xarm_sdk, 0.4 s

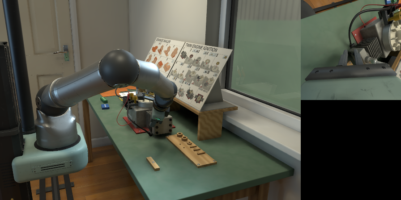R 443 62 96, -4 61 -79, 39 74 55, 20. Base. Camera 41 -996 539, 33 90 -29, 94 -35 0
arm.set_servo_cartesian([442.7, 62.5, 96.1, 145.4, -15.4, 162.4])
arm.set_gripper_position(157)
base.move(0.0, 0.0, 0.0)

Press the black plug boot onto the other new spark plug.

arm.set_servo_cartesian([441.7, 79.3, 74.5, 145.7, -14.9, 162.4])
arm.set_gripper_position(126)
base.move(0.0, 0.1, 0.0)
